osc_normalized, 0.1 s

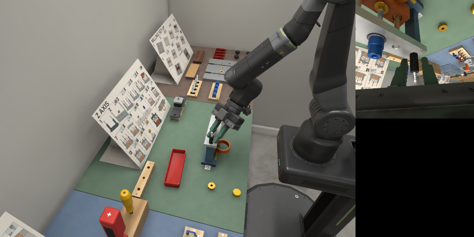R 438 102 155, 41 49 -77, -77 64 0, 25. Base. Camera 388 727 811, 21 -71 -67, -96 -27 -2

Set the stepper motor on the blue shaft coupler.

[-0.018, -0.024, 0.035, 0.002, -0.001, 0.005, 0.55, 0.000, 0.000, 0.000]
